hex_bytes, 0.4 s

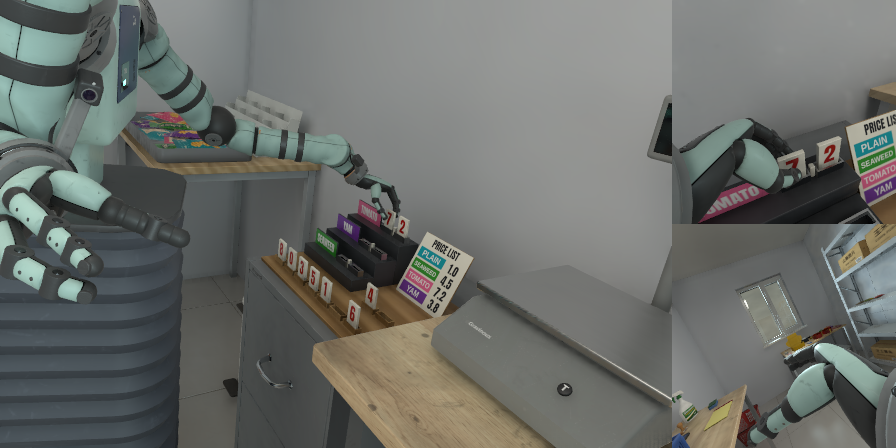R -104 137 298, 94 23 -25, -22 -16 -96, 81, tips 13 -10 103, 18 89 104, 3 90 105. L 179 413 1261, 35 80 -48, -83 3 -55, 16, tips 13 -25 104, 18 -54 105, 3 -55 105. Base. Camera 1276, 4 34 94, 99 -11 0

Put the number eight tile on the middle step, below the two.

8008008008008008000008008008008008008008008008008998496E3800800800BEA7FF80E801800800800800800800800800800
